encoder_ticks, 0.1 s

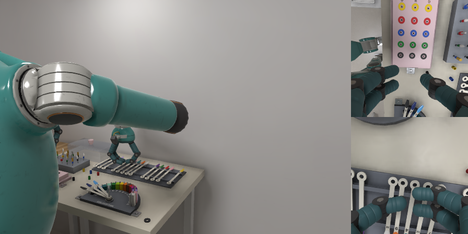R joints 69 42 -61 92 73 -93 -33, 471 -142 49, -3 -4 -100, -4 100 -4, 7, tips 0 -12 129, 12 11 130, -12 11 131. L joints 101 51 -88 125 -87 75 85, 331 79 143, 0 1 -100, 99 -16 0, 29, tips 0 24 146, 12 -22 147, -12 -22 147. Torso joints 482. Base. Camera -436 -586 474, 94 25 -23, 26 -96 1
2833,2531,1358,3091,2874,987,1677,7,0,-12,129,12,11,130,-12,11,131,3195,2624,1049,3467,1056,2905,3010,29,0,24,146,12,-22,147,-12,-22,147,482,0,0,2048

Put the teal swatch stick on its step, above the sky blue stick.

2851,2483,1362,2965,2855,998,1728,6,0,-13,129,12,12,130,-12,12,130,3195,2624,1049,3468,1056,2905,3010,29,0,24,145,12,-22,147,-12,-22,147,482,0,0,2048
